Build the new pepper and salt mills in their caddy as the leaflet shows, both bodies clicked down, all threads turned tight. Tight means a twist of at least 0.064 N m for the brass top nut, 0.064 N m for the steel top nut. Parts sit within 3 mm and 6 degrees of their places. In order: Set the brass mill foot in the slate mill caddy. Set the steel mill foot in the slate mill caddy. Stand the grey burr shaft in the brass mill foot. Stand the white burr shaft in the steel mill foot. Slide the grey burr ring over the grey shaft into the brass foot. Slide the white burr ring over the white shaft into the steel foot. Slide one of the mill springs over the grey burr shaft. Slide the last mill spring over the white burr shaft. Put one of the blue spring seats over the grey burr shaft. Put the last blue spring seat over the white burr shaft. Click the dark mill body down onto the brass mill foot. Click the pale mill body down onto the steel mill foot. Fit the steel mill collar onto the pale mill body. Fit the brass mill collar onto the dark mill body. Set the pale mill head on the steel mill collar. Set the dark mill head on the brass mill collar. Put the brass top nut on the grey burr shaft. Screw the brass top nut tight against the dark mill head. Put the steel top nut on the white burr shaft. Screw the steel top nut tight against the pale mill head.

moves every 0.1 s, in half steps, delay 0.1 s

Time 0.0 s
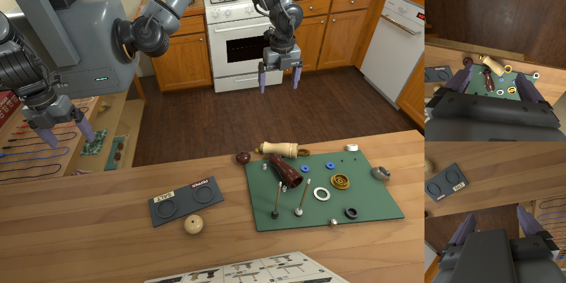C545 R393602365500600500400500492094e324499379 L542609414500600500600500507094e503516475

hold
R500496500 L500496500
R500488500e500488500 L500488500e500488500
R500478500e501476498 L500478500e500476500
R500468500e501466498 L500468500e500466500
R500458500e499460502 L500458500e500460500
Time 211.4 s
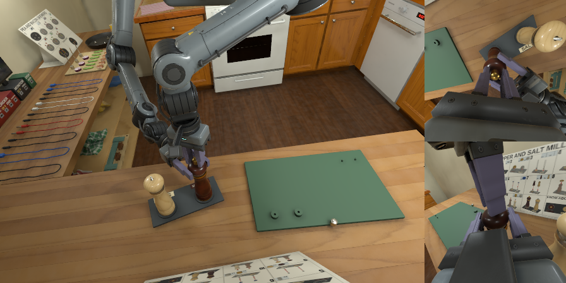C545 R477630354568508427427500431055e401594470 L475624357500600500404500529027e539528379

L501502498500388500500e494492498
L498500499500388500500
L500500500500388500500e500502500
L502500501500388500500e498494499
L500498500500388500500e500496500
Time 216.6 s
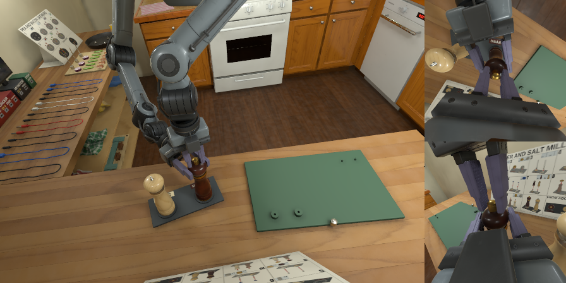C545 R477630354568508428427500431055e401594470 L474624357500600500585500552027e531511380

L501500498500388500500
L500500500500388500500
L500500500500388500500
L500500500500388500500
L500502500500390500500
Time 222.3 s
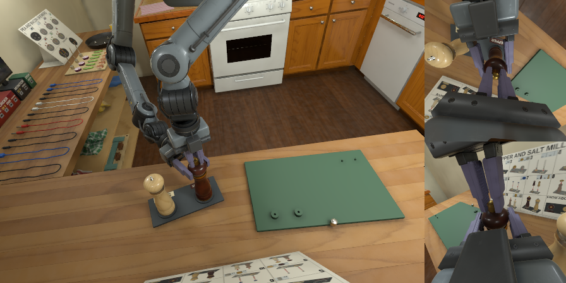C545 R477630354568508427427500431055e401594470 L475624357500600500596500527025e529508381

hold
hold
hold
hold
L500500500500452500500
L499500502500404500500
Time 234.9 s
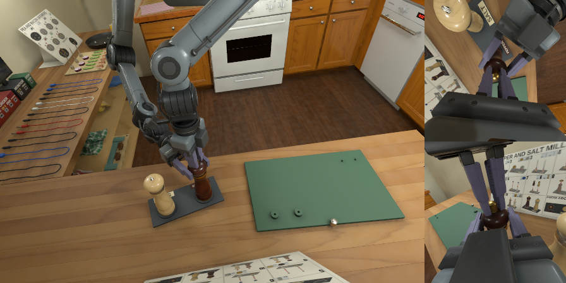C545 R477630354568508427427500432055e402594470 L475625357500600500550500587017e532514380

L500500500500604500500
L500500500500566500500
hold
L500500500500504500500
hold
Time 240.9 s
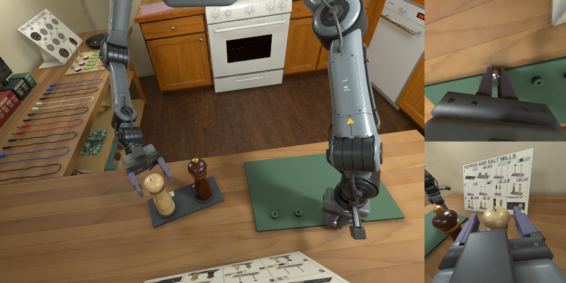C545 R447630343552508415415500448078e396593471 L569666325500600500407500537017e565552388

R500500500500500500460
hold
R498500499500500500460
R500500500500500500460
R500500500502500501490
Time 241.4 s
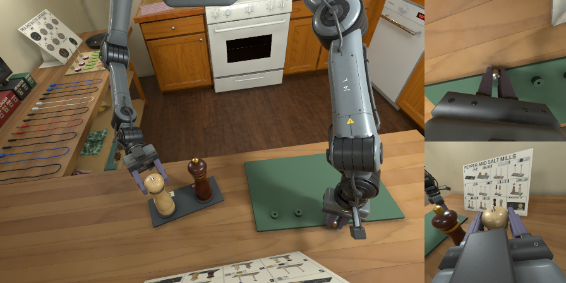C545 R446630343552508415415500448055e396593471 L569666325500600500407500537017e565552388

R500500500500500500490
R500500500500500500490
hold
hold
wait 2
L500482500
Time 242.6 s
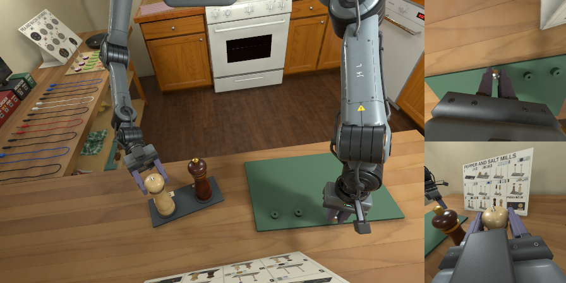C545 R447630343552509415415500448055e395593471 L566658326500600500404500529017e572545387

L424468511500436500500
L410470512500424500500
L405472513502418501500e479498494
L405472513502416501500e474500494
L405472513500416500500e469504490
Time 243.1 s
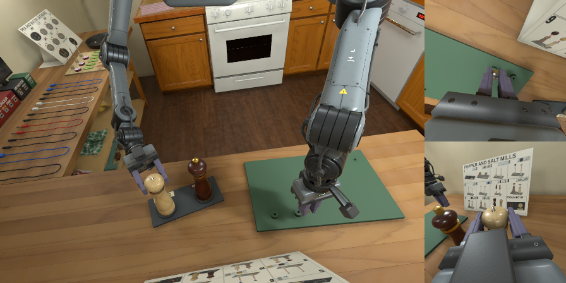C545 R447630343552509415415500448055e396592471 L545648329500600500405500467017e572542386

L403472515500416500500
L402470513500416500500
L405470513502416501500
L405470513502416501500
L405472513500416500500
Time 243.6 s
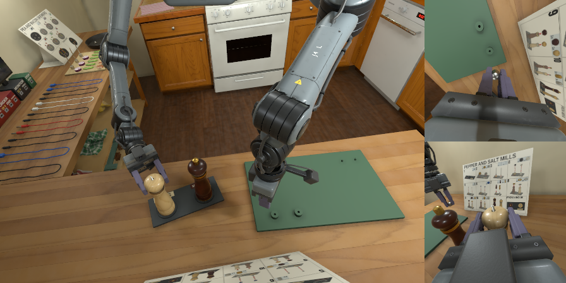C545 R447630343552509415415500448055e396592471 L516639333500600500465500406017e559544384

L405472513500416500500e435496488
L405470513500416500500e429480486
L403468512500416500500e422476488
L402470513502416501500e417472492
L405470513500416500500e414472498
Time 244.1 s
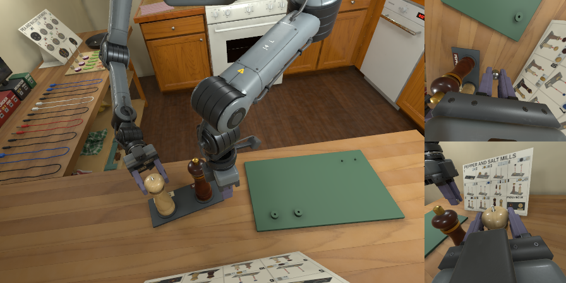C545 R447630343552509415415500448055e396592471 L489631337500600500543500410017e539540381

L406470511500416500500e414476505
L405470513500416500500e409484514
L405470513500416500500e402490523
L407472513500420500500e393490534
L416474512500426500500
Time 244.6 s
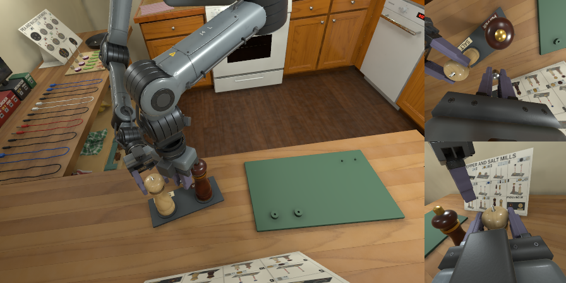C545 R447630343552509415415500448055e396592471 L465624340500600500592500461017e519536384

L438482509500446500500
L464496507500466500500
L473496501497476500500
L472492500497478500500
Re498500499 L474496500500480500500e470494522
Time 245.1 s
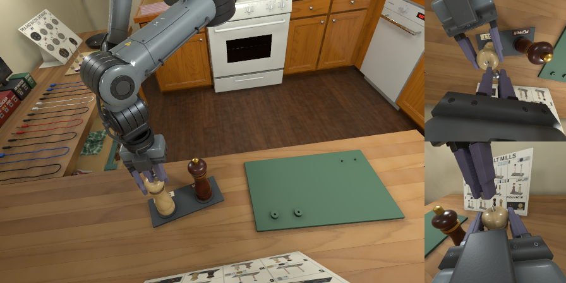C545 R447630343552509415415500448055e396592471 L449620343500600500600500507017e495533396

L480502502503482500500e483490515
L492510504e492494507
R500504500
L502502501500498500500
L500498497
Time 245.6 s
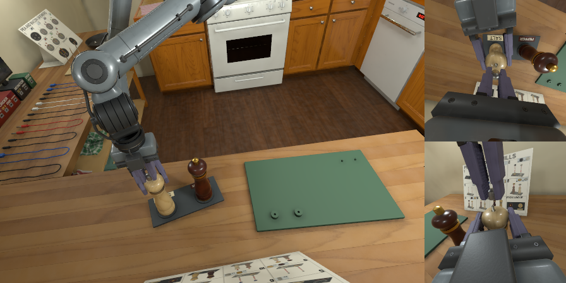C545 R446630343552509415415500448055e396592471 L445620343500600500598500519017e491532399

hold
hold
hold
L501504506501500498500e508494493
L500506513e520490485
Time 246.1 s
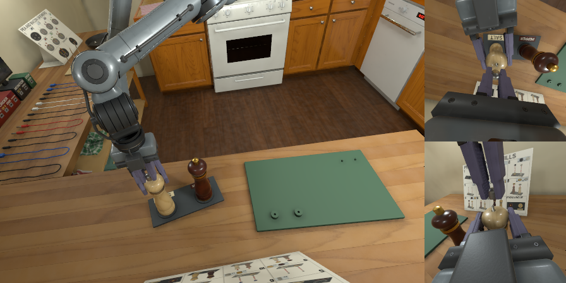C545 R446630343552509415415500448055e396592471 L445619343500600500598500520017e491532399

L499506514e521492484
L498504512
L499504507
L500506503
L499506502
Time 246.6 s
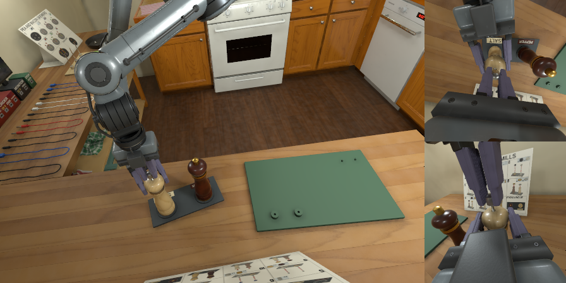C545 R446630343552509415415500448055e396592471 L445621346500600500598500520017e495531396

L500506500
L500506500
L500508500
L500508500
L500508500
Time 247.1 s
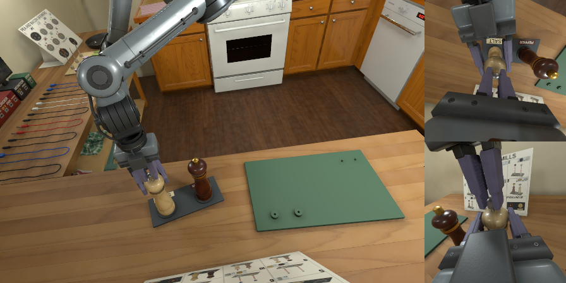C545 R446630343552509415415500448055e396592471 L445623346500600500598500520017e493532397

hold
hold
hold
L500502500500550500500
L501502498499598502500
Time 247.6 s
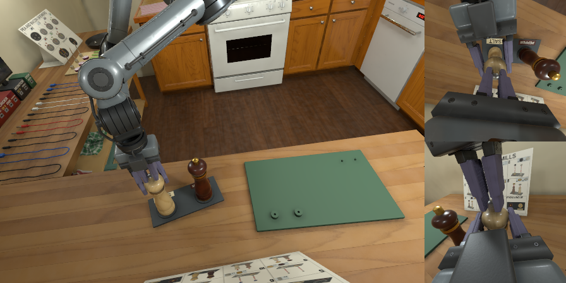C545 R446630343552509415415500448055e396592471 L445624346500600500598500520017e493533398

L503502500499614502500
L503502500500616500500
L500502500498616499500
L503502500498616499500
L503502500500616500500e504494498
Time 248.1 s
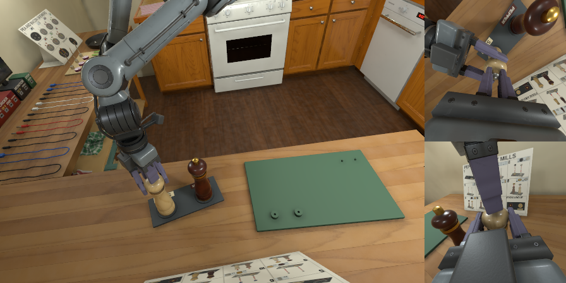C545 R446630343552509415415500448055e396592471 L445624346500600500567500426017e497527394

L501502498500616500500e496508502
L501502498498616499500e496502502
L501502498498616499500e496500502
L501502498498618499500e497504503
L501502498498618499500e497504503
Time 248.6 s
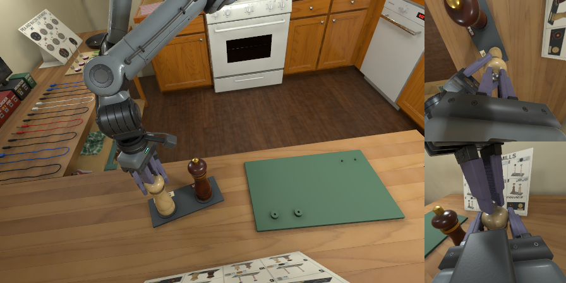C545 R447630343552509415415500448055e396592471 L445624346500600500453500412017e497526394

L501502498500616500500e499502502
L501502498500616500500e499502502
L500502500498616499500e497504503
L500502500498616499500e497504503
L500502500500616500500e500500500
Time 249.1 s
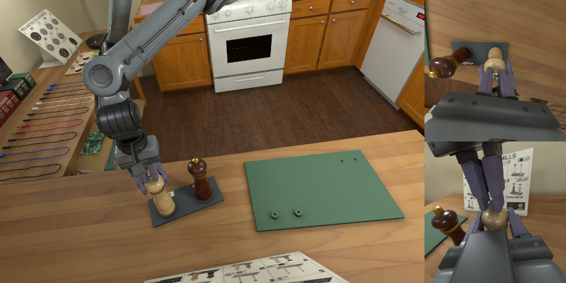C545 R446630343552509415415500448055e396592471 L445624345500600500400500493017e496526394

L501502498500616500500e500500500
L500502500500616500500e497500500
L500502500500616500500e499500502
L500502500500618500500e499500502
L500502500500618500500e499498502
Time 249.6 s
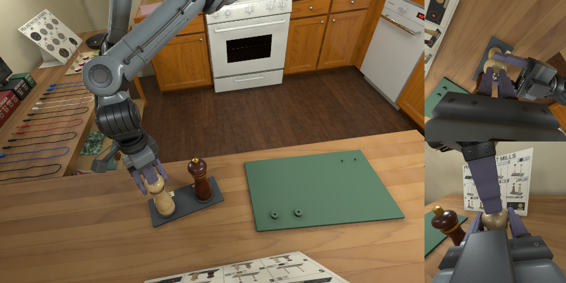C545 R446630343552509415415500448055e396592471 L445624346500600500459500591017e496526394

L502502501498616499500e500500500
L502502501500616500510e500502500
L500502500500616500509e500498500
L500502500500608500500
L502502501500568500500
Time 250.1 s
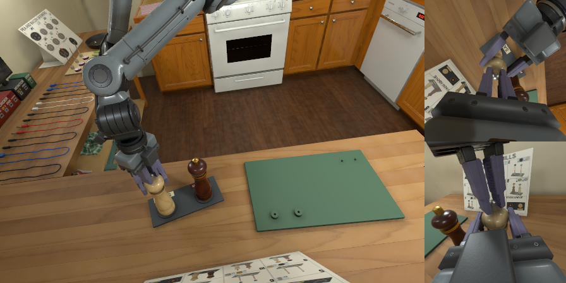C545 R446630343552509415415500448055e396592471 L445624346500600500563500577018e496524394

L500502500500524500500
L500500500
hold
hold
hold
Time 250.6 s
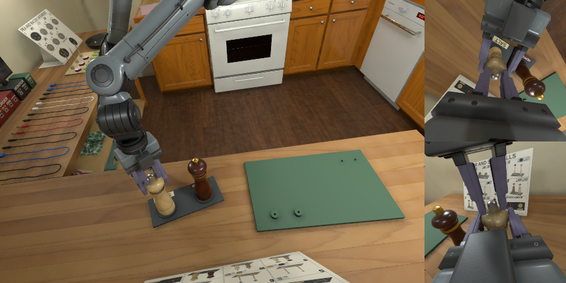C545 R446630343552509415415500448055e396592471 L445624346500600500578500563026e497524394

L498500499500454500500
L498500499500406500500
L499500502500392500500e495530509
L500500500500392500500
L500502500500392500500
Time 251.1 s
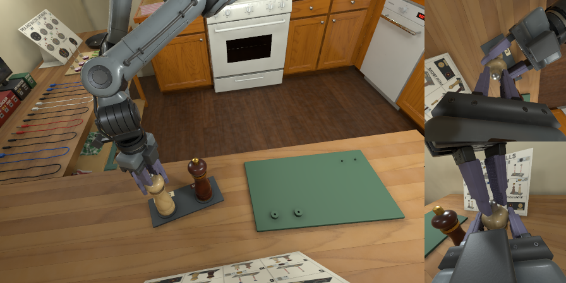C545 R446630343552509415415500448055e396592471 L444624346500600500522500597026e496528395

L502502501498392499500e490518510
L502500501498392499500e495508503
L501500498500390500500e499502502
L501500498500390500500e500500500
L500500500500392500500e499502502
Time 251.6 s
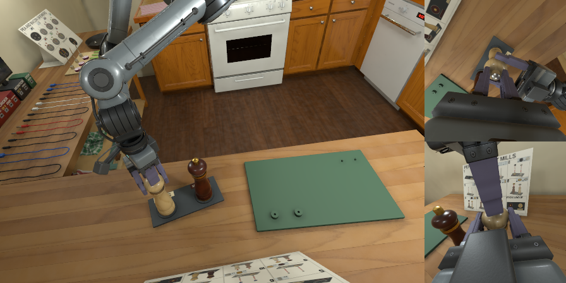C545 R446630343552509415415500448055e396592471 L445624345500600500427500568026e494532397

L500500500500392500500e501498498
L502500501500390500500e501498496
L502500501500390500500e501500498
L500500500500390500500e500500500
L500500500500392500500e500500500
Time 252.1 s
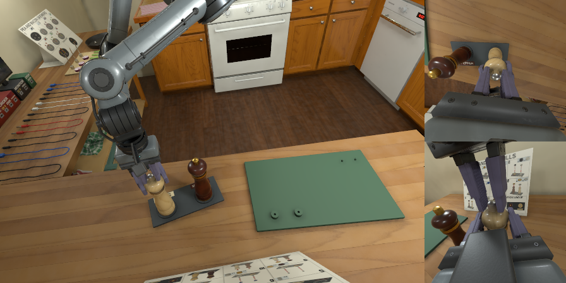C545 R446630343552509415415500448055e396592471 L445624345500600500404500471026e494532397

L500500500500392500500e500500500
L502500501500390500500e498502499
L502500501500390500500e501498496
L500500500500390500500e501498498
L499500502500390500500e499500502
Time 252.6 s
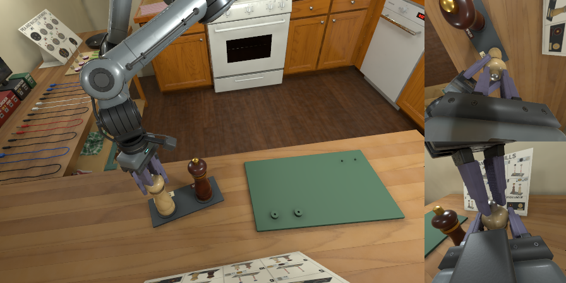C545 R446630343552509415415500448055e396592471 L445624345500600500477500403026e494532396

L499500502500390500500e497502503
L500500500500392500500e500498500
L500500500500392500500e500498500
L501500498500390500474e500500500
L500500500500390500500e499500502
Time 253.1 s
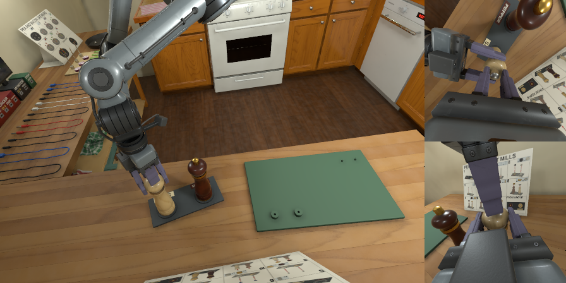C545 R446630343552509415415500448055e396592471 L445624345500600500580500440026e494532397

L500500500500398500500
L500500500500438500500e497502503
L500502503500478500500
hold
hold
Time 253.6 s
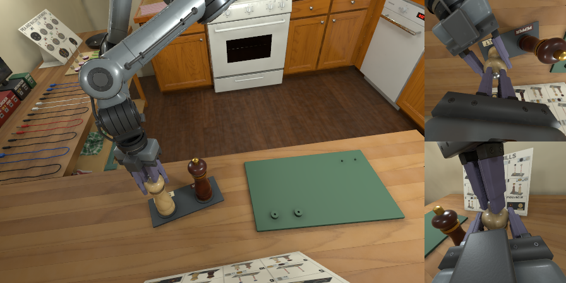C545 R447630343552509415415500448055e396592471 L445624346500600500599500485017e494532397

hold
hold
L500500500500548500500
L500500500500594500500
L500500500500606500500
L500500500500606500500
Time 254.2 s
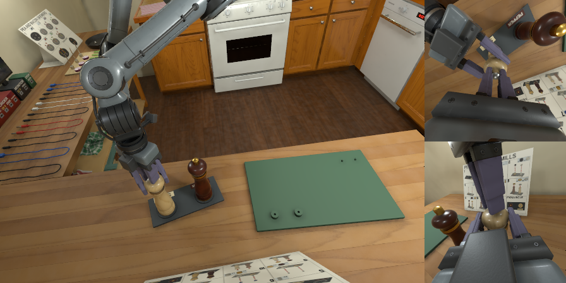C545 R447630343552509415415500448055e396592471 L445624346500600500582500443017e495530395

L502500501500608500500
L503500500500608500500e503496497
L503500500500608500500
L501500498500608500500e497502500
L501500498500608497500
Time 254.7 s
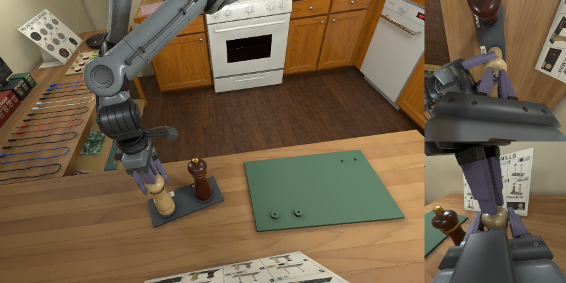C545 R447630343552509415415500448055e396592471 L445624346499600500482500402017e497526394

L500500500498608499500e496502502
L503500500498608499500e500506500
L503500500500608500500e503502500
L501500498500608500500e500498500
L501500498500608500500e499500502
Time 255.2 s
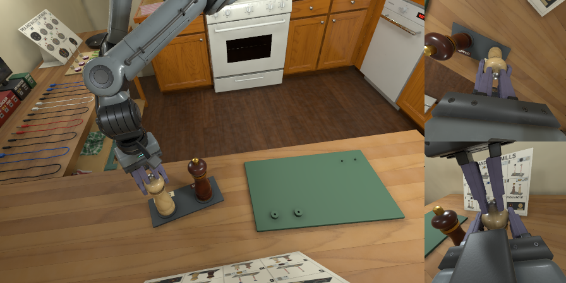C545 R447630343552509415415500448055e396592471 L445624346500600500411500455017e497526394

L501500498498608499500e499500502
L501500498498608499500e500500503
L501500498500608500500e500498500
L501500498500610500500e502500501
L501500498498610499500e499502502
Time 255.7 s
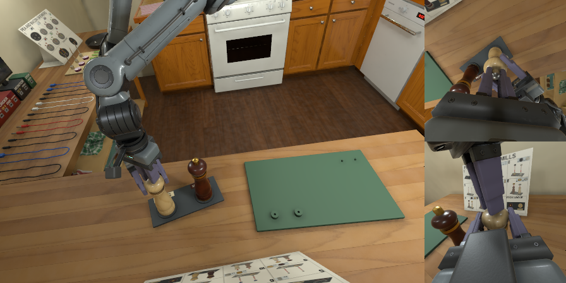C545 R446630343552509415414500448055e396592471 L445624346500600500422499563017e497526394

L500500500498608499500e499500502
L498500499500608500500e499498504
L498500499500608500500e497500503
L500500500500608500500e499502502
L500500500500608500510e499502502
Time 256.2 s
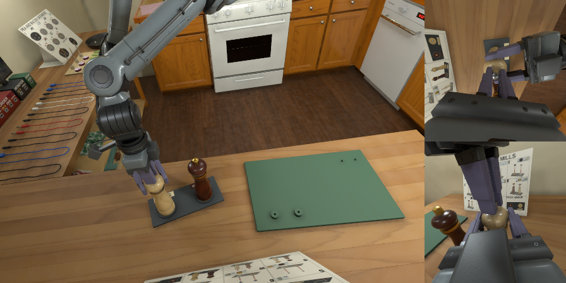C545 R446630343552509415414500448055e396592471 L445624346500600500514500599017e496526394

L500500500500610500500e500496500
L500498500500602500500
L500498500500562500500
L500500500500520500500
hold
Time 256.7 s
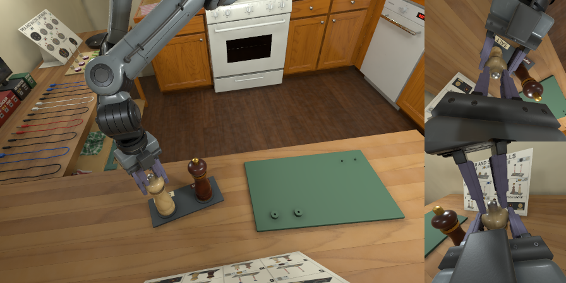C545 R446630343552509415415500448055e396592471 L445624345500600500574500567027e497524394

L502500501500500500500
hold
L500500500
hold
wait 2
L500500500500454500500
